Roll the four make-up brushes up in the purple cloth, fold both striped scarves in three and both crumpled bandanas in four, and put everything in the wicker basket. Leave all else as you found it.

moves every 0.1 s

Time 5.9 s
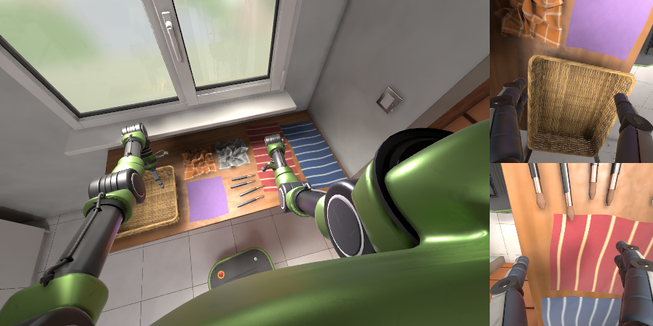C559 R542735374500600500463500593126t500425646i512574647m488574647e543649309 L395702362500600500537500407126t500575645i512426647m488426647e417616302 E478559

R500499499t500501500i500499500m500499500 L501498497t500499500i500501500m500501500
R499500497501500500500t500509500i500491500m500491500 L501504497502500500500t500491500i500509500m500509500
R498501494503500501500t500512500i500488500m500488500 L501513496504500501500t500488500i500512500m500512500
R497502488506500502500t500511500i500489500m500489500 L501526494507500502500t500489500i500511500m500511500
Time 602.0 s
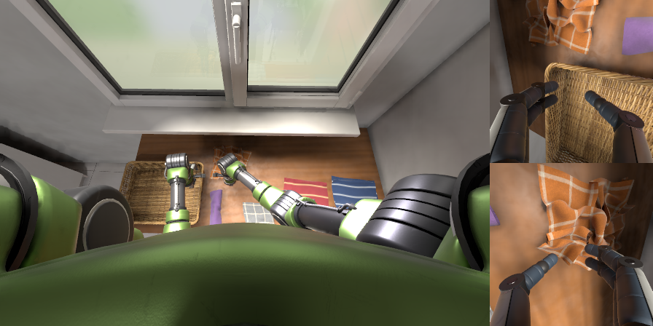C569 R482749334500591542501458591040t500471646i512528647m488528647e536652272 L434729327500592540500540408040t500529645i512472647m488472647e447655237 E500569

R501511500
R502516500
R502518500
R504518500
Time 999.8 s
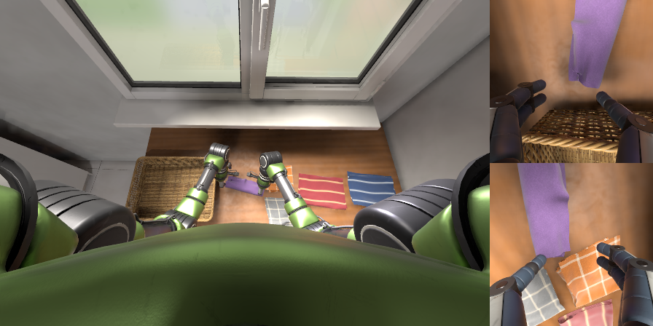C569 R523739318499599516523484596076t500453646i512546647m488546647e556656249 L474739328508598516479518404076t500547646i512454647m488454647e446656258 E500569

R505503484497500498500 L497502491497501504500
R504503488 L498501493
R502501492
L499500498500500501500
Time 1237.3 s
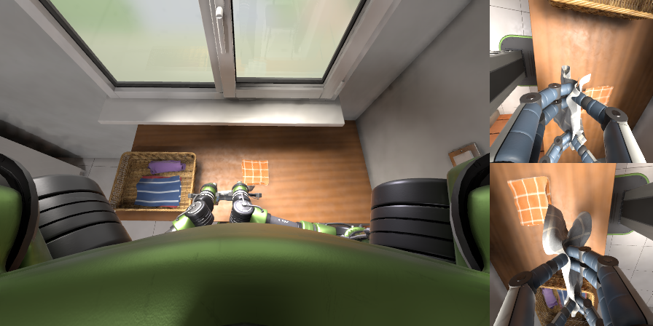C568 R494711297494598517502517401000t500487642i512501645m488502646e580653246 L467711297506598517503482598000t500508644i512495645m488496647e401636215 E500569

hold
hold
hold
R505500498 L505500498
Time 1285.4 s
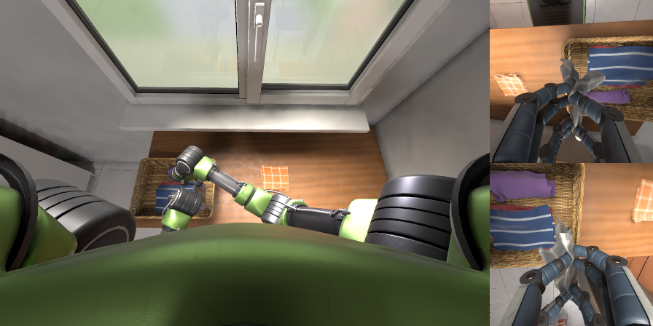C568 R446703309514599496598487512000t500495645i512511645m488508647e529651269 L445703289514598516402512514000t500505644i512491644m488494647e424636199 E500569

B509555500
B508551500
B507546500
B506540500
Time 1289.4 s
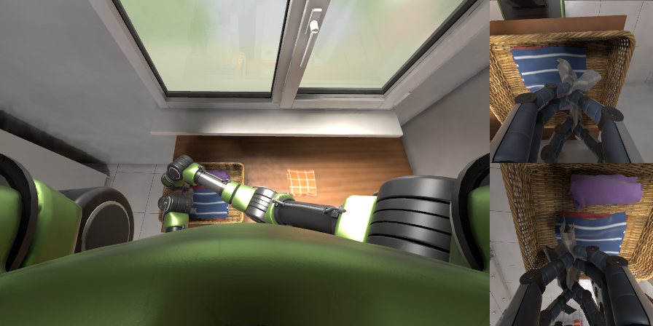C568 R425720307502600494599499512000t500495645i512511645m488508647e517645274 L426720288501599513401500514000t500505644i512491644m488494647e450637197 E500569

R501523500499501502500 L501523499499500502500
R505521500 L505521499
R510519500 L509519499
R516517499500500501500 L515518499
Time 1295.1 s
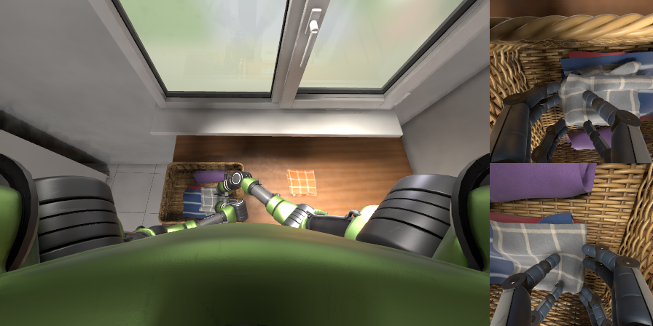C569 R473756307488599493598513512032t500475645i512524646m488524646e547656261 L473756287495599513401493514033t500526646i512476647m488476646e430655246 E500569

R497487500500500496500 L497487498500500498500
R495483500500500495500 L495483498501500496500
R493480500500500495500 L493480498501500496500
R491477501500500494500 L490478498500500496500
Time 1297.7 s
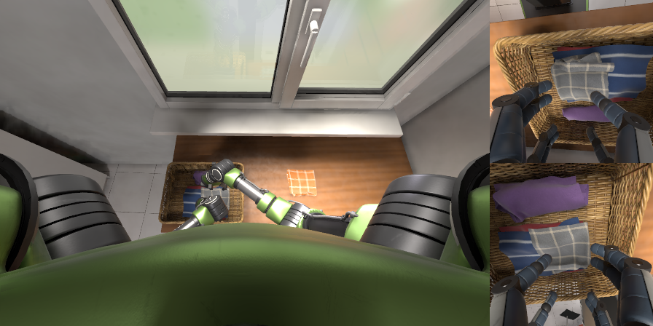C569 R464732311505600495600495500058t500462645i512537646m488536646e544655262 L462733288510599512402508519057t500538646i512463647m488463646e412646225 E500569

B499489502
B498482502
B498475503
L504499499 B498467505
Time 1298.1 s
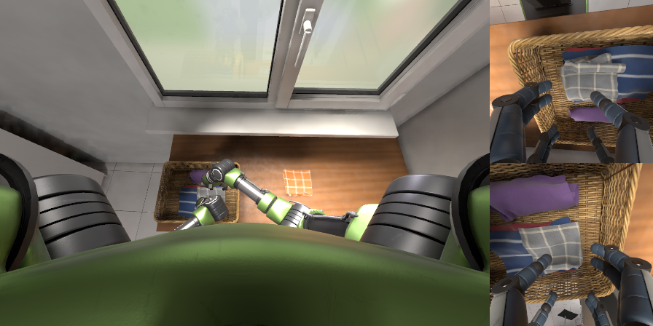C568 R465732311505600495600495500058t500462645i512537646m488536646e544655262 L463732288510599512402508519057t500538646i512463647m488463646e412646226 E500569

B497460506
B496455507
B496449507
B496444508
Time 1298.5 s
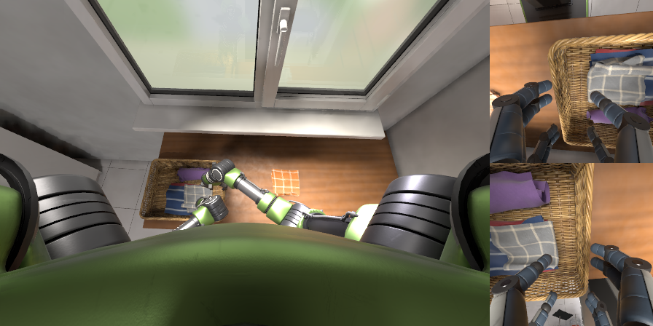C568 R464732311505600495600495500058t500462645i512537646m488536646e542655262 L462732288510599512402508519057t500538646i512463647m488463646e410646226 E500569

B496440509
B495437510
B495433510
B495431510
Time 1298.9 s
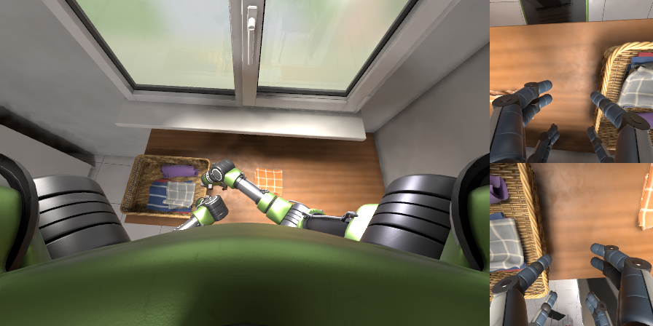C569 R464732311505600495600495500058t500462645i512537646m488536646e545655262 L462732288510599512402508519057t500538646i512463647m488463646e412646225 E500569

B495430510
B495430510
B495430510
B495431510
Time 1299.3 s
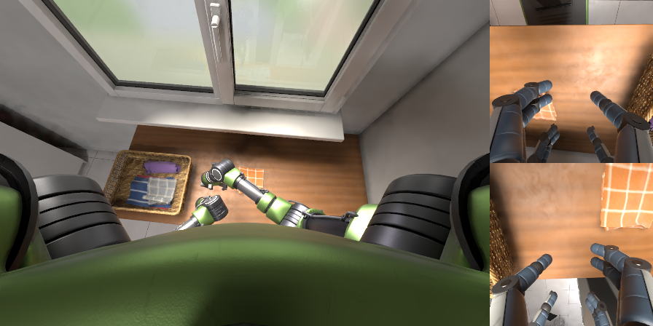C568 R464732312505600495600495500058t500462645i512537646m488536646e540655262 L462732288510599512402508519057t500538646i512463647m488463646e408646226 E500569

B495433510
B495436510
B495439509
B496443508
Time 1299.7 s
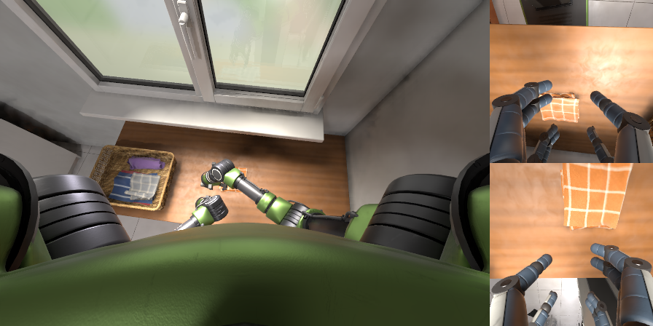C568 R463732312505600495600495500058t500462645i512537646m488536646e540655262 L461732288510599512402507519057t500538646i512463647m488463646e408646226 E500569

B496448508
R499500500 B497454507
B497460506
B497467505
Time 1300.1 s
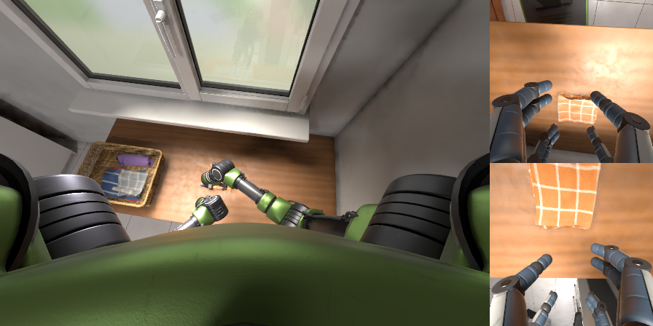C569 R463732311504600495600496500058t500462645i512537646m488536646e541655262 L461732288510599512402507519057t500538646i512463647m488463646e409646226 E500569

B498474504
B499481503
B499488502
B499495500
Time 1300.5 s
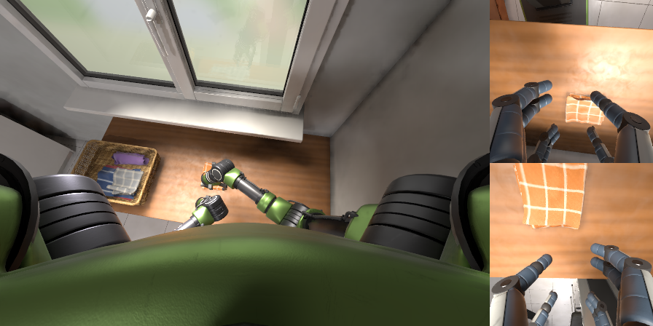C568 R463732312504600495600496500058t500462645i512537646m488536646e543655262 L461732288510599512402507519057t500538646i512463647m488463646e411646225 E500569

hold
hold
hold
hold
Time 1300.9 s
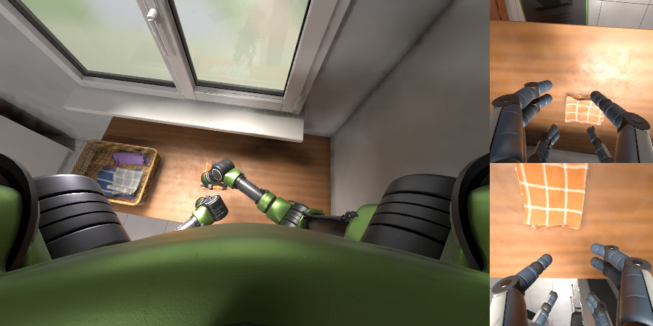C569 R464732312505600495600495500058t500462645i512537646m488536646e545655262 L462732288510599512402508519057t500538646i512463647m488463646e412646225 E500569

hold
L502500499
R501504499e500505500 L501505499e500505500
R500513499e500513500 L500513499e500513500
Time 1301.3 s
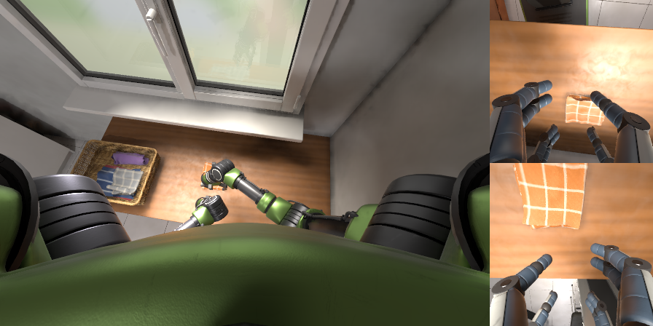C568 R463733312505600495600495500058t500462645i512537646m488536646e544655262 L461733288510599512402508519057t500538646i512463647m488463646e412645225 E500569

R500522499e500521500 L500522500e501521500
R500528500e499525501 L501528500e501526501
R501530500e499526501 L501530500e501527501
R501528500e500526500 L501527499e500526500
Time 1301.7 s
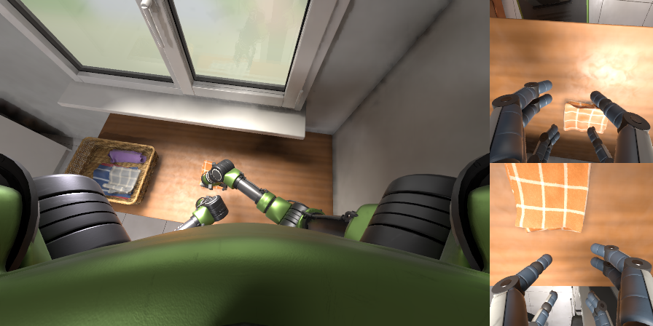C569 R464734312505600495600495500058t500462645i512537646m488536646e544654262 L462734288510599512402508519057t500538646i512463647m488463646e412645226 E500569

R501521499e501526499 L501521499e499525499
R501511499e502518499 Le498517499
R501504499
hold
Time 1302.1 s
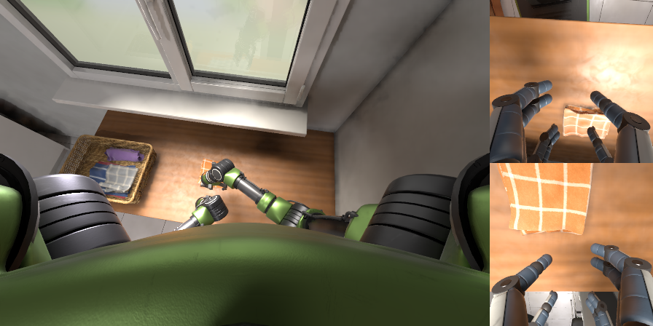C569 R464732311505600495600495500058t500462645i512537646m488536646e544655262 L462732288510599512402508519057t500538646i512463647m488463646e412646225 E500569

hold
R502501504 L501501505
R503502510500501500500 L501502511500501500500
R504504519500501501500 L502504520499502500500
R506506526500502501500 L503506527
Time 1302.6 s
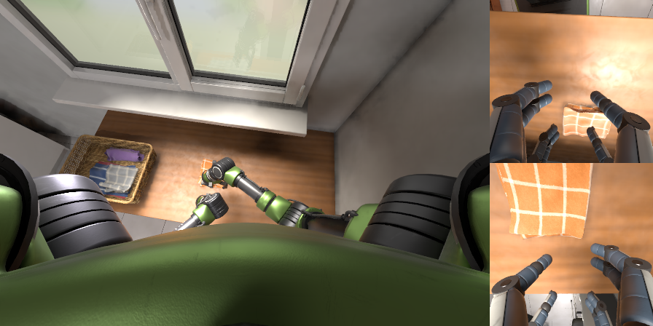C568 R464733315504600495600495499058t500462645i512537646m488536646e543655264 L462733291510599511402508520057t500538646i512463647m488463646e415647225 E500569

R507508531500502501500 L503508533499503501500
R507509534500503501500 L503509536499503501500
R507510535 L504510537499503501500
R506510535500502501500 L505510537500503501500
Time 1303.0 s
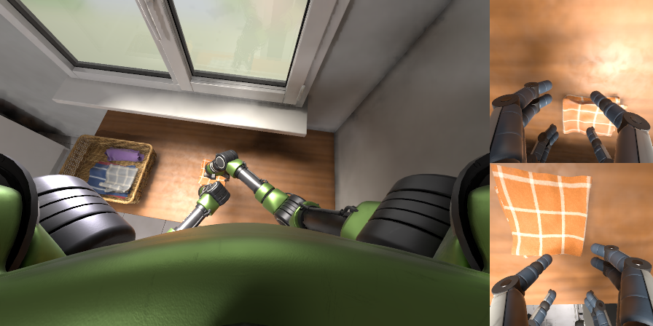C569 R466736326503600494600497497058t500462645i512537646m488536646e539654269 L463736303510599509403508523057t500538646i512463647m488463646e426651228 E500569

R506511534500501502500 L505511537
R506512532500500502500 L505511536501502502500
R506512530500499502500 L506512534
R505512528500499502500 L506512531501501503500
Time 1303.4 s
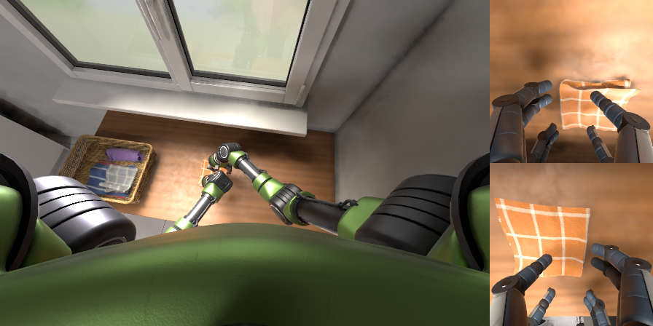C569 R468740337501600494600499497058t500462645i512537646m488536646e535651278 L464740315509599509404506526057t500538646i512463647m488463646e435654236 E500569

R504510523500499502500 L505510525
R503507517 L503507519
R502504509 L502504510500501501500
L501501504
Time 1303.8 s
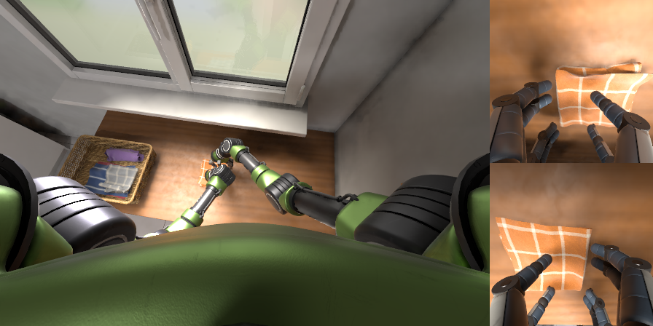C569 R469743343500600493600500497058t500462645i512537646m488536646e532647285 L465743322507599509404504527057t500538646i512463647m488463646e439656242 E500569

hold
hold
hold
R501501500 L501502498
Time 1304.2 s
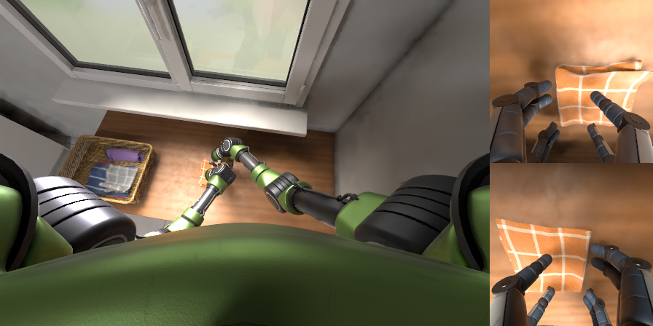C569 R469744344500600494600500497058t500462645i512537646m488536646e532647285 L466743323507599509404504527057t500538646i512463647m488463646e439656243 E500569

R502504500500500501500 L502504498
R504507500 L503507497501500501500
R505510500 L504509497501500502500
R504511500 L504511497
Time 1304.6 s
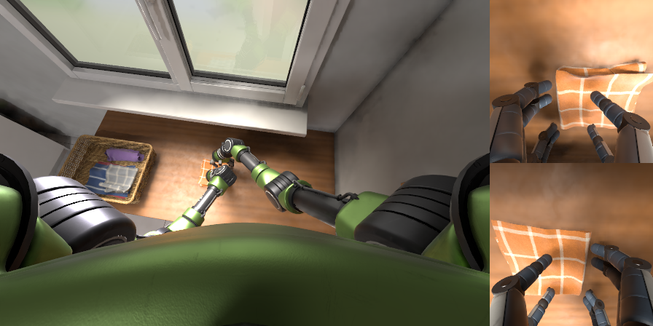C569 R470746344499600494600501497058t500462645i512537646m488536646e531647286 L466746322506599510404503527057t500538646i512463647m488463646e439656244 E500569

R502511499 L503512498500500503500
R501510499 L502511499
R501508499 L501508500501500502500
hold
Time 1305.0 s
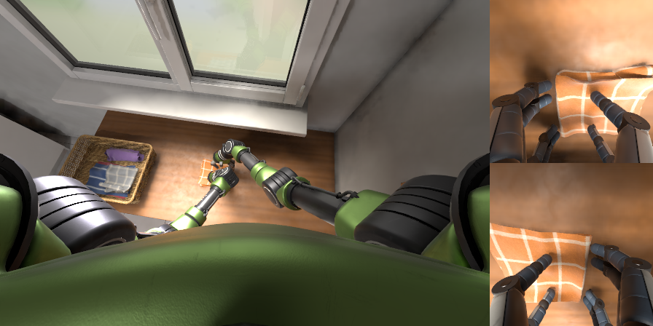C569 R470749344499600493600501497058t500462645i512537646m488536646e530645289 L467749322503599510404500527057t500538646i512463647m488463646e441656246 E500569

hold
L501500499
hold
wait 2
R501500499 L500500499
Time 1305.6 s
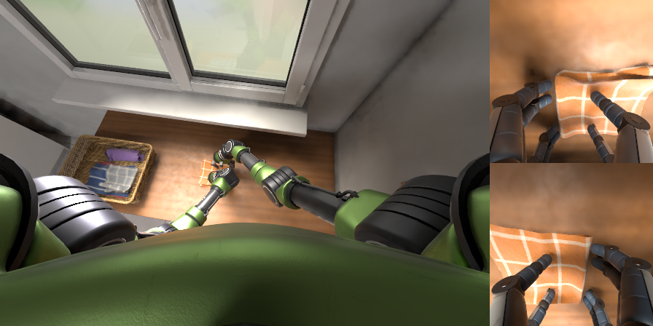C569 R470750344499600494600501497058t500462645i512537646m488536646e529645290 L467750322503599511404500527057t500538646i512463647m488463646e441656246 E500569

R501502499 L500501499
R500503499 L500502499
R500503499 L501503500
R500504499 L501503500
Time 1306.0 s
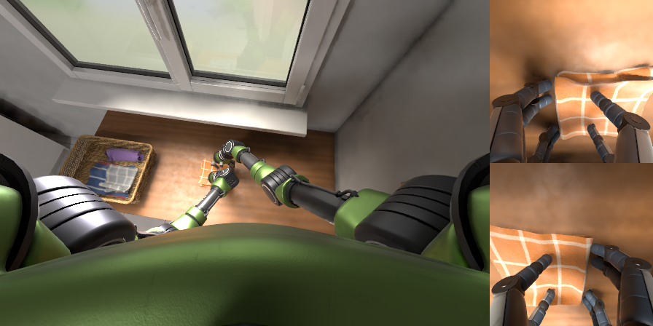C569 R470751344499600493600501497058t500462645i512537646m488536646e529644291 L467751322503599511404500527057t500538646i512463647m488463646e441656247 E500569

R501504499 L501503500
R501504499 L500503500
Ri500500501 L500503500
hold
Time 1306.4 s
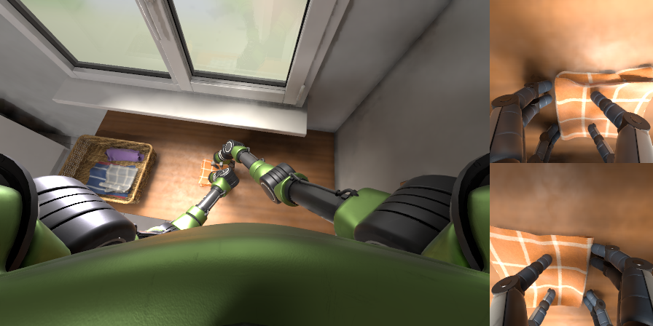C568 R470752345499600494600501497058t500462645i512537646m488536646e527643293 L467752323503599511404500527057t500538646i512463646m488463646e441656248 E500569

R501502499
hold
R501502498500500501500t500499501
hold
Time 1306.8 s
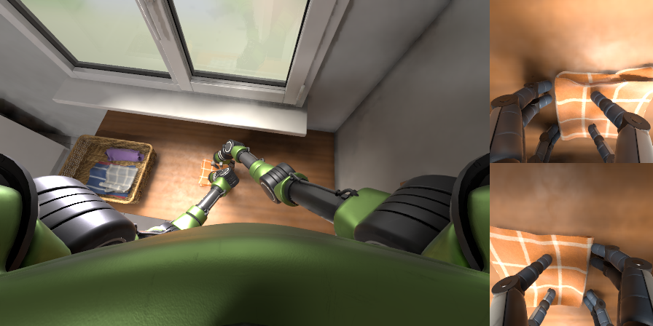C568 R470752345499600494600501497058t500462645i512537646m488536646e528643292 L467752323503599510404500527058t500538646i512463646m488463646e441656248 E500569

Ri500500502
Li500499501
hold
Rt500504500i500496501m500496501 Lt500496500i500504501m500504500
